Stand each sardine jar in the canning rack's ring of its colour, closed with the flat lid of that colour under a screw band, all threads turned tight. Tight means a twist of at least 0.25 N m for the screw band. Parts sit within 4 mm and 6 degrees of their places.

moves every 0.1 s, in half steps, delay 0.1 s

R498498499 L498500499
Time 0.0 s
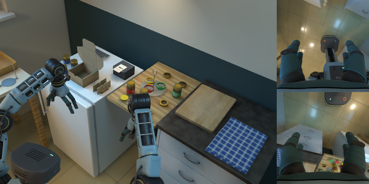C540 R517715433500600500406500535112t519434631i519566631m481566631r481434631e523695364 L425718487500600500594500465112t519566631i519434631m481434631r481566631e377694435

R498496499 L498496499
R498488499e500488503 L498488499e502490501
R497476498e500476503 L498476496e502476501
R498460496e502460501 L498460496e500460500
R498446496e499450502 L498446496e502450501
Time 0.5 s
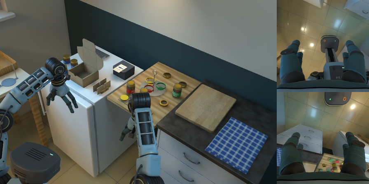C540 R517714433500600500406500535112t519434631i519566631m481566631r481434631e523693365 L426717487500600500594500465112t519566631i519434631m481434631r481566631e378693436

R498434496e496440505 L497434498e508446503
R498428499e492438507 L498430499e510444503
R498432499e495438506 L498432499e508444503
R498436499e498440503 L498436499e505442504
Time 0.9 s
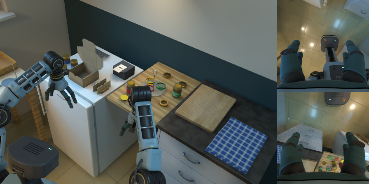C540 R516705432500600500406500535112t519434631i519566631m481566631r481434631e522685365 L425708487500600500594500465112t519566631i519434631m481434631r481566631e378685435

R498440499e500440503 L498440499e503442502
R498440499e500440503 L498440499e502442501
R498440499e500440503 L498440499e502442501
R498438499e500440503 L498438496e502442501
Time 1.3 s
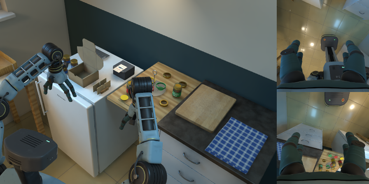C540 R517695433500600500406500535112t519434631i519566631m481566631r481434631e522676365 L425698487500600500594500465112t519566631i519434631m481434631r481566631e378676436

R497438498e500440503 L498438496e502442501
R497438498e499440502 L498440496e502442501
R497440498e499442502 L498440499e502442501
R500440497e499440502 L498440499e503442502
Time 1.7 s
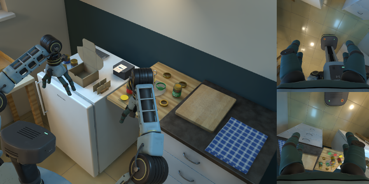C540 R516686433500600500406500535112t519434631i519566631m481566631r481434631e522666365 L425689487500600500594500465112t519566631i519434631m481434631r481566631e378666436

R500440497e500440503 L498440499e503442502
R500440497e500440503 L497440498e503442502
R497440498e500442503 L497442498e502442501
R497442498e500442503 L497442498e502442501
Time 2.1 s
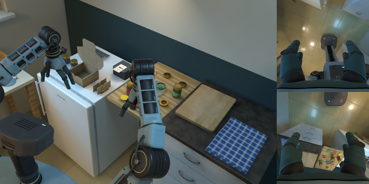C540 R517677433500600500406500535112t519434631i519566631m481566631r481434631e522657365 L426680487500600500594500465112t519566631i519434631m481434631r481566631e379657436

R497448498e503444500 L497448498e496442502
R498458499e507450498 L500458497e493446502
R498472499e506464499 L500472497e494462501
hold
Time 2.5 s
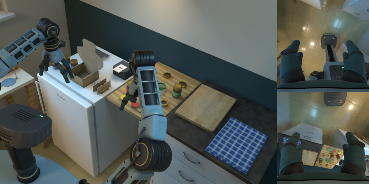C540 R516668433500600500406500535112t519434631i519566631m481566631r481434631e523648365 L425671487500600500594500465112t519566631i519434631m481434631r481566631e378648436

hold
hold
hold
Rt500512500i500488500m500488500r500512500 L484510501t500488500i500512500m500512500r500488500
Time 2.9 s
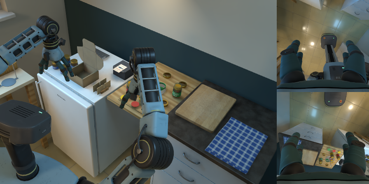C540 R517667433500600500406500535112t519434631i519566631m481566631r481434631e523646364 L426670487500600500594500465112t519566631i519434631m481434631r481566631e377645435

L470526507500498500500e459510514
Rt500511500i500489500m500489500r500511500 L444552515500486500500t500489500i500511500m500511500r500489500e424520525
Rt500510499i500490499m500490499r500510499 L423574522500472500500t500489499i500510499m500510499r500490499e398536536
Rt500503501i500495501m500495501r500505501 L404592530501456498500t500489500i500511500m500511500r500489500e382550536
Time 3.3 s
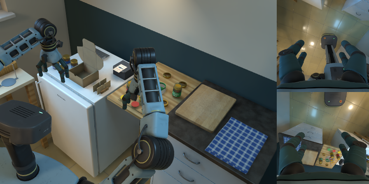C540 R517667433500600500406500535091t519447631i519554632m481554632r481446632e523646364 L421674488500600500595500468091t519553631i519446631m481446631r481554631e372646437

Rt500519500i500472499m500472499r500528499 L393604532501446498500t500489500i500511500m500511500r500489500e380560532
Rt500504500i500496500m500496500r500504500 L387608533500436500500t500495500i500511500m500511500r500489500e386566524
Ri500500499m500500499r500500499 L387612533500432500500t500495500i500504500m500504500r500496500e393570519
L387612533500428500500t500496500i500504500m500504500r500496500e402572514
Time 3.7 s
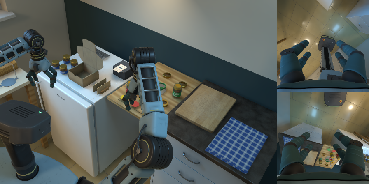C540 R516667433500600500406500535064t519459632i519539632m481539632r481461632e523646364 L405690494500600500600500497068t519542631i519458631m481458631r481542631e354654442

L386614534502424501500t500495500i500507500m500507500r500493500e409580511
L386614534500422503500t500483498i500526496m500526496r500473496e417584507
L386614534499420502500t500493499i500509499m500509499r500491499e425588503
L386614534499420502500t500503500i500495500m500495500r500505500e432584497
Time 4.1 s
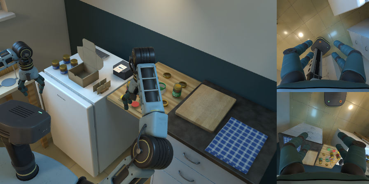C540 R516667433500600500406500535074t519455631i519545631m481545631r481455631e523646364 L387708500500600500593500536043t519531630i519472630m481472630r481528630e338666444

L389612534500420500500r500513501e439584494
L398602528502426501500i500491501m500491501e452572494
L412588524502436501500e460562490
L434566518500456503500e475546494
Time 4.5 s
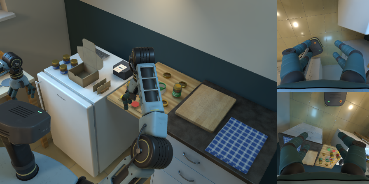C540 R516667433500600500406500535074t519455631i519545631m481545631r481455631e523646364 L371725505501600500570500571058t519537631i519463631m481463631r481537631e328679443

L456544512500472503500
L475524506
hold
hold
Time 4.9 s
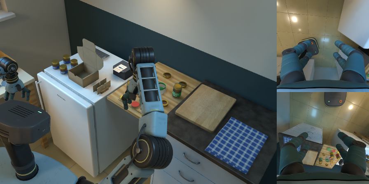C540 R516667433500600500406500535074t519455631i519545631m481545631r481455631e523646364 L363733508500600500558500582059t519538631i519463631m481463631r481538631e325685442

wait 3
L501498496
R502498494 L502496494
hold
R500498493
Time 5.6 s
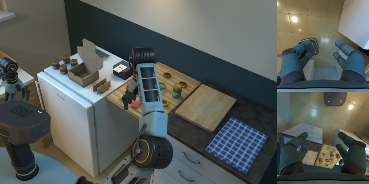C540 R516666433500600500406500535074t519455631i519545631m481545631r481455631e523646364 L363733508499600500558500582059t519538631i519463631m481463631r481538631e324686442

hold
R501500496
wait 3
R502500494503498502500
R506500489507498508500
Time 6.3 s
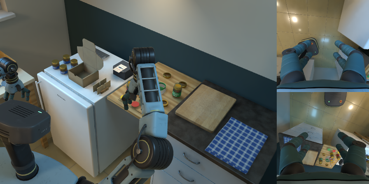C540 R516666432500600500406500535074t519455631i519545631m481545631r481455631e523646364 L363733507500600500558500582059t519538631i519463631m481463631r481538631e324686442

R510500483515494514500e521512466
R515502476522492521500e531520448
R517504470530488530500e539530432
R515508466538484536500e549544419
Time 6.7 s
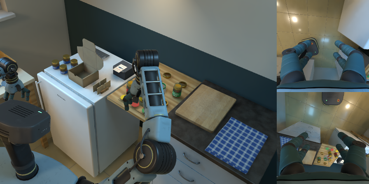C540 R517667431495600506406493533074t519455631i519545631m481545631r481455631e526647360 L363733507500600500558500582059t519538631i519463631m481463631r481538631e324686442

R507508465546478545500e557562411
R494508465556474552500e564582405
R475504466563468560500e567604408
R454498468571462566500e567626418
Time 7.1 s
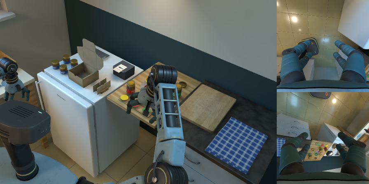C540 R518668427472592526408467519074t519455631i519545631m481546631r481455631e534656346 L363733507500600500558500582059t519538631i519463631m481463631r481538631e324686442

R430488467576456572500e567648435
R408474469579452577500e563666460
R398464476577454588500e558678493
R408458499561466601500e547686531
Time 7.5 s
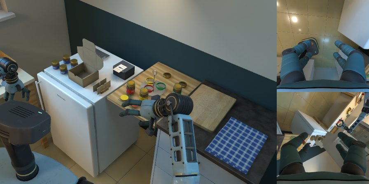C540 R509666423436561547426436481074t519455631i519546631m481546631r481454631e544677334 L363733507500600500558500582059t519538631i519463631m481463631r481538631e324686442

R440472550527486623500e538690566
R482506620480506640500e521686598
R510560686432516649500e502674617
R508620729399516647500e483656625
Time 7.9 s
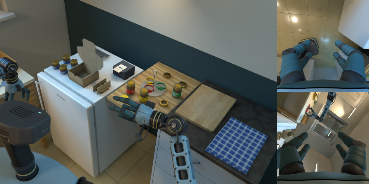C540 R498660427412502547475413457074t519455631i519546631m481546631r481454631e551705341 L363733507499600500558500582059t519538631i519463631m481463631r481538631e324686442

R478672742382510639500e466638622
R432708727376504627500e450620615
R383726695378498611500e441604608
R343726655386496594500e436586602
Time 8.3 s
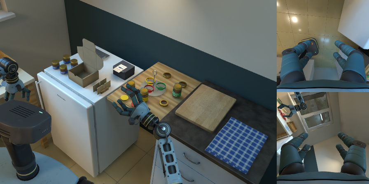C540 R497680463427468561546412509074t519455631i519546631m481546631r481454631e548728360 L364733508499600500558500582059t519538631i519463631m481463631r481538631e324686442

R316714611397496577500e435568593
R307696570409498561500 L500498497
R312674533419498547500
R328656508431500535500
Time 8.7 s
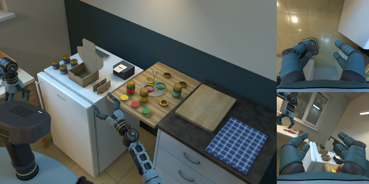C540 R472712485439475575577459548074t519455631i519546631m481546631r481454631e537741375 L363733507499600500558500582059t519538631i519463631m481463631r481538631e324686442

R351636488442502524500e458512556
R376616479452502514500e465506546
R403594472461502508500e475498539
R429572474471502506500e482498531
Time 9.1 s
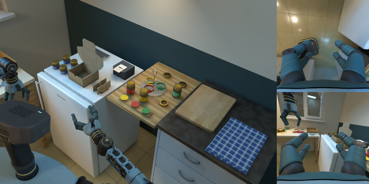C540 R447734486443490581582490557074t519455631i519546631m481546631r481454631e529745384 L363733507500600500558500582059t519538631i519463631m481463631r481538631e324686442

R453548479480500503500
R475528486
R489512492
hold
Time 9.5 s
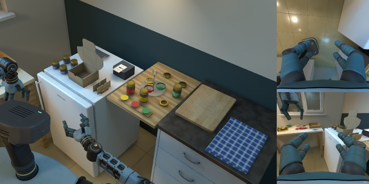C540 R437744483443499582582500557074t519455631i519546631m481546631r481454631e526746388 L363733507500600500558500582059t519538631i519463631m481463631r481538631e324686442

hold
hold
B501500499
B505501494
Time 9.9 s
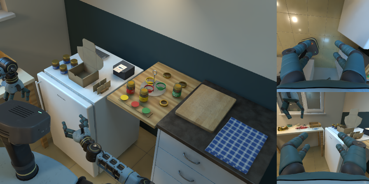C540 R437745483443500582582500557074t519455631i519546631m481546631r481454631e526745388 L363733507500600500558500582059t519538631i519463631m481463631r481538631e324686442

B512503486
B521506477
B529507469
B536509461
